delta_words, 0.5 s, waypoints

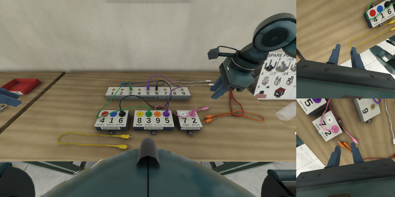R 261 260 288, -7 99 15, 25 -13 96, 30. L -419 221 212, 22 94 25, 75 0 -66, 30. Base. Head 0 46. Camera 432, 0 72 70, 100 0 0

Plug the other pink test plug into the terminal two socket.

R left 3 down 20 away 39 tipnear 5 ccw 2 tipright 21 L right 0 B500500500 E501500
